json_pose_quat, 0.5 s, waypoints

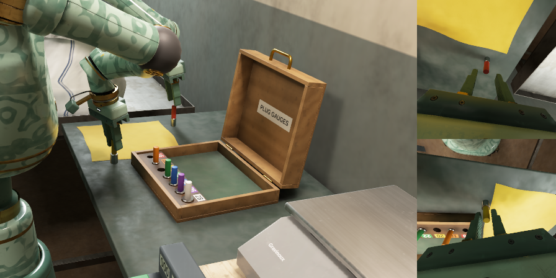R 311 114 875, 19 6 -98, -31 95 0, 22. L 552 317 907, 20 1 -98, -2 100 0, 40. Base. Camera -29 -1107 1426, 41 83 -39, 91 -42 7
{"right": {"position": [0.311, 0.114, 0.875], "rotation": [0.101, -0.157, 0.982, 0.015], "gripper": 0.022}, "left": {"position": [0.552, 0.317, 0.907], "rotation": [0.101, -0.012, 0.995, 0.002], "gripper": 0.040}, "base": [0.000, 0.000, 0.000]}

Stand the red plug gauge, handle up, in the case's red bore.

{"right": {"position": [0.311, 0.114, 0.873], "rotation": [0.100, -0.162, 0.982, 0.015], "gripper": 0.000}}
